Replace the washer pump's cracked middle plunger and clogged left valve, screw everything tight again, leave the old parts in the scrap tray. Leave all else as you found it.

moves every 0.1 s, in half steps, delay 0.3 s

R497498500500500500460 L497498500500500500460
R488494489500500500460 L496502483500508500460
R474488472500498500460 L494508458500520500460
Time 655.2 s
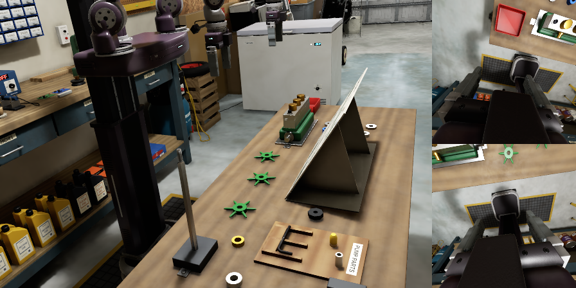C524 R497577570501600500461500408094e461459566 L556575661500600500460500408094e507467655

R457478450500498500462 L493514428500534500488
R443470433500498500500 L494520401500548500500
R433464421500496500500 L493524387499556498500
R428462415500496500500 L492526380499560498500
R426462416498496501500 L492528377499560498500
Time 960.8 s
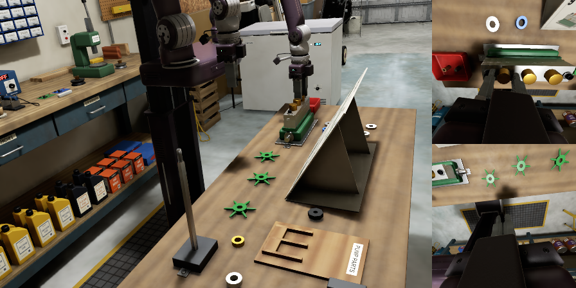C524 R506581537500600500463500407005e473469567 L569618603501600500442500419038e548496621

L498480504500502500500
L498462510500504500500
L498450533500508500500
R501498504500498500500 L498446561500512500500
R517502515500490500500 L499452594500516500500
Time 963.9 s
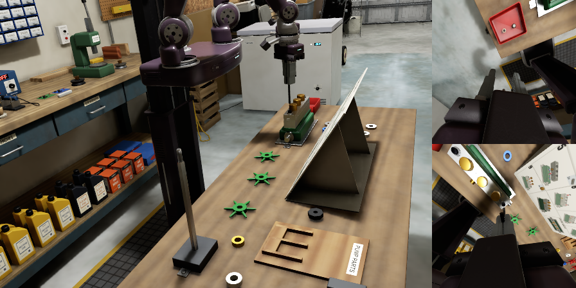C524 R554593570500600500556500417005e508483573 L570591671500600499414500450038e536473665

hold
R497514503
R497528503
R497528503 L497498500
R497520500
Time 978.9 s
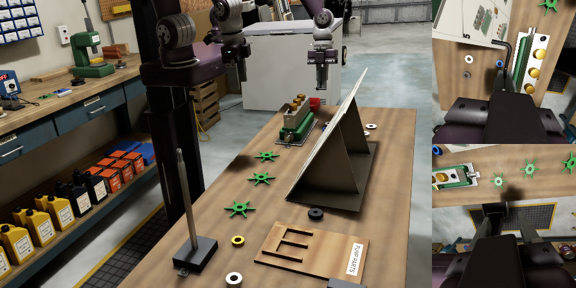C524 R509581539504600505463506407060e474470566 L585605581494598484411502546005e553496621

L504500502505500496500
R498498501 L500498503
L498496501500500500500
R498498501
L500498503
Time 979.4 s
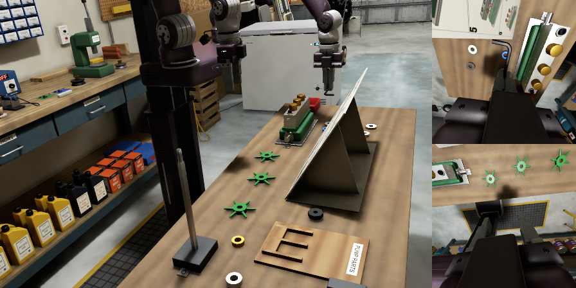C524 R506581537500600500463500407060e473470567 L590606581500600500411500545005e553500616

hold
hold
R499498506 L498498504
hold
hold
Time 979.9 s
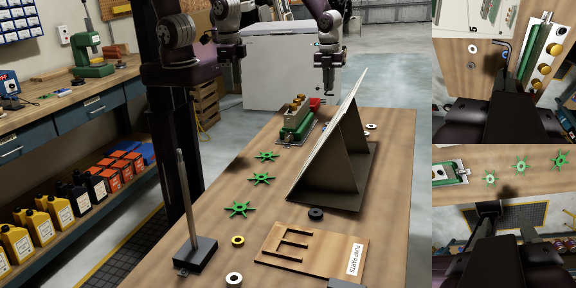C524 R506581537500600500463500407060e473470567 L590606581500600500411500545005e553500616

hold
B500498500
B500494500
B500487500
B500480500
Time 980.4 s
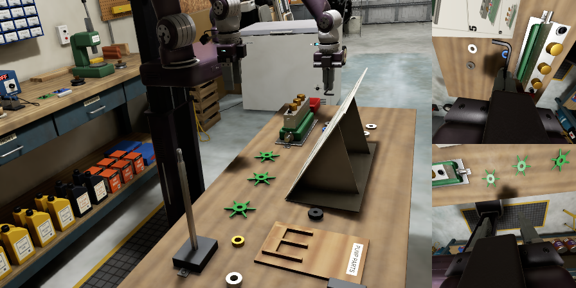C524 R506581538500600500463500407060e473470567 L590606581500600500411500545005e553500616

B500473501
B500467501
B500460500
B500454500
B500449501
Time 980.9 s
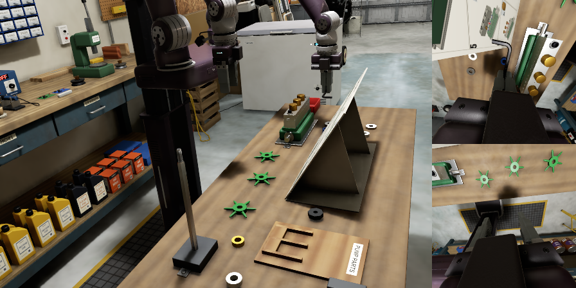C524 R502581529500600500463500407060e469470560 L586606573500600500411500545005e549500609

B500444501
B500440501
B500436501
B500433500
B500430500
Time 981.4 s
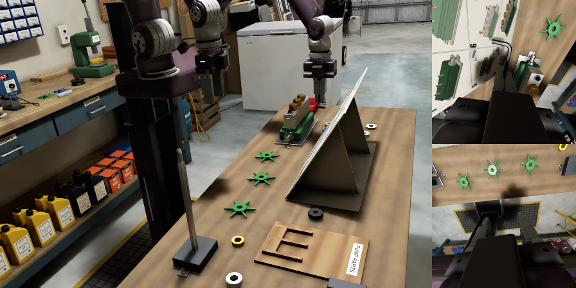C524 R490581505500600500463500407060e458470537 L574606549500600500411500545005e538500586

B500428501
B500426501
B500425501
B500426501
B500427501
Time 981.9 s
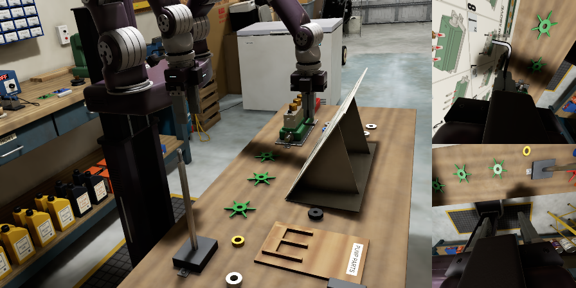C524 R474581472500600500463500407060e443470505 L558606516500600500410500544005e522500554

B500429501
B500430501
B500433501
B500436501
B500440500
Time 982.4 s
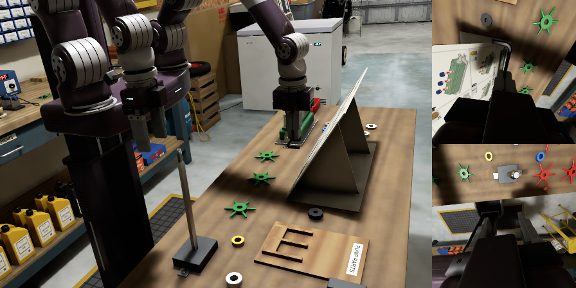C524 R457581437500600500464500407060e425470469 L541606481500600500410500544005e505500519

B500446500
B500450501
B500455501
B499461500
B499468500
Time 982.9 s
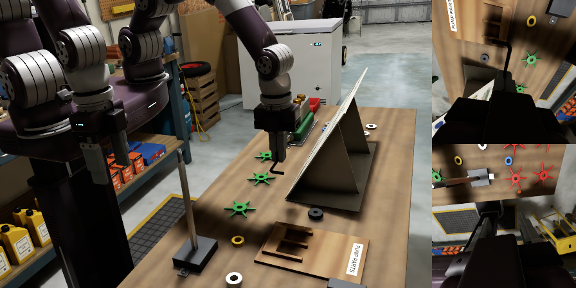C524 R443581407500600500464500407060e411470439 L527606452500600500410500544005e491500489

B500474501
B500481500
B500488500
B500494500
hold
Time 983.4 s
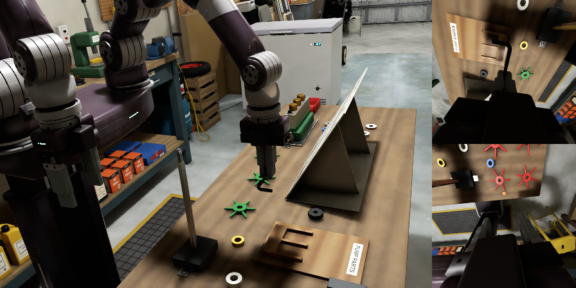C524 R435581391500600500464500407060e403470422 L519606436500600500410500544005e482500472

hold
hold
hold
hold
L507520499
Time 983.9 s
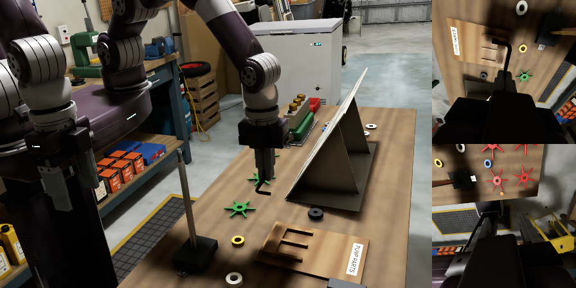C524 R435581390500600500464500407060e401470419 L518606435500600500410500544005e480500469

L520542499
L532562497
L535570495
L530564496
L522548498
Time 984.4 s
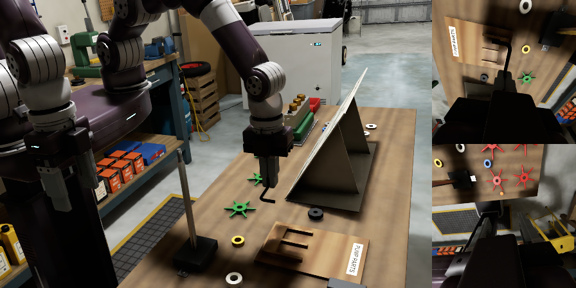C524 R434581390500600500464500407060e401470419 L521612434500600500410500544005e483504467

L513528500
L507516499
hold
hold
hold
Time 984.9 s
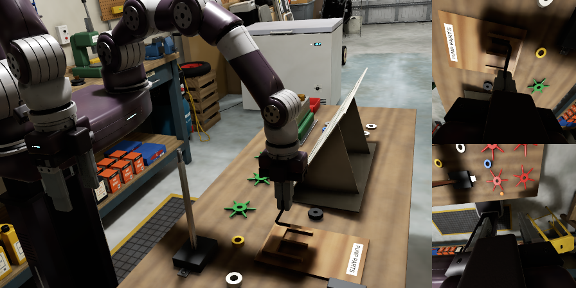C524 R435581390500600500464500407060e401470419 L527626433500600500410500544005e489518465

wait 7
L500498500
hold
L498498501
hold
L498502501
L497520500
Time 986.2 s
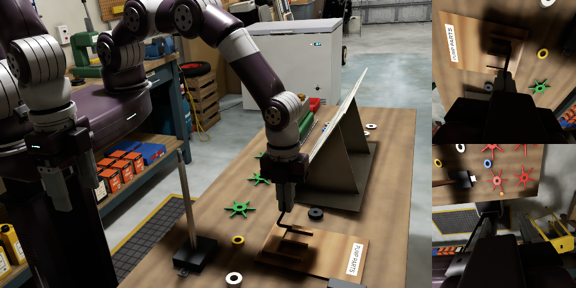C524 R435581390500600500464500407060e401470419 L527626433500600500410500544005e489520465

L496540498
L497554497500502500500
L499560498
L498550501
L498536501
L498522501
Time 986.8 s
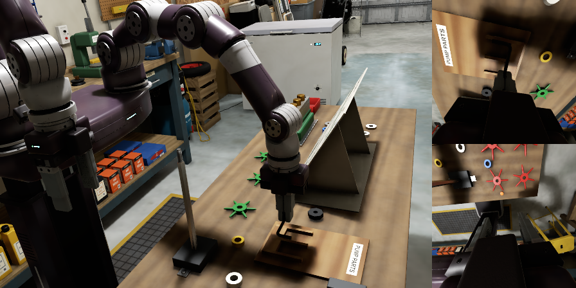C524 R435581390500600500464500407060e401470419 L527634432500600501410499544005e490526463

L498512501
L500504503
hold
hold
L498498501
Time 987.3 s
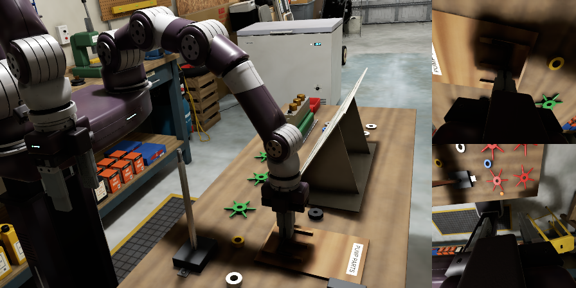C524 R435581390500600500464500407060e401470419 L527644432500600500411500545005e491535463

L498498501500500500510
hold
hold
hold
L498496501
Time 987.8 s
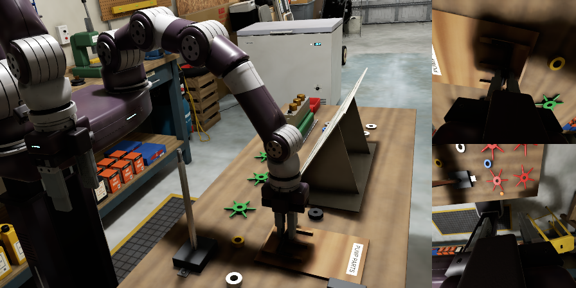C524 R435581390500600500464500407060e401470419 L527644432500600500410500545015e491535463

L498480501
L495462504500500500540
L483442514500500500540
L470428527500500500540
L458414537500500500516
L450408543
L450408543
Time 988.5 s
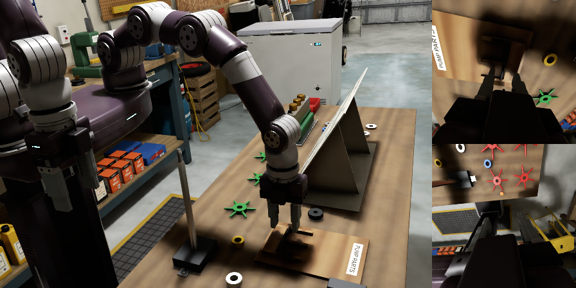C524 R435581390500600500464500407060e401470419 L526637433500600500410500545054e490527464

L453416541
L460434533
L471452524
L483470517
L490482510
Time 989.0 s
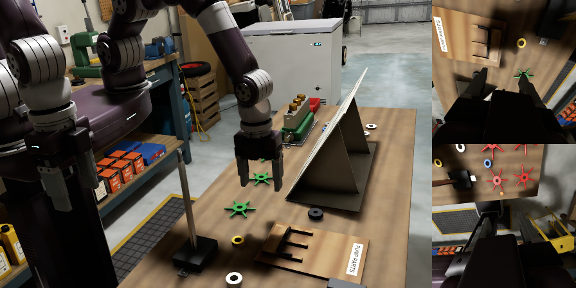C524 R434581390500600500464500407060e401470418 L514614443501600499410501545070e481501471

hold
hold
L498498501
hold
hold
